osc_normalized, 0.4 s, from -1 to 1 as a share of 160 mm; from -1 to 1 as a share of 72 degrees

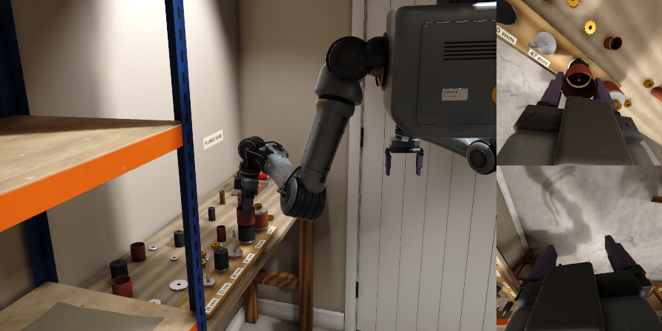R 535 8 180, 0 0 -100, 0 -100 0, 94. L 263 538 126, -3 13 -99, 97 25 0, 57. Base. Camera -1079 329 668, 95 14 -27, 13 -99 -4

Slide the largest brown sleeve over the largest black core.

[0.000, 0.000, 0.000, 0.000, 0.000, 0.000, -1.00, 0.001, 0.000, -0.020, 0.000, 0.000, 0.000, -0.03, 0.000, 0.000, 0.000]
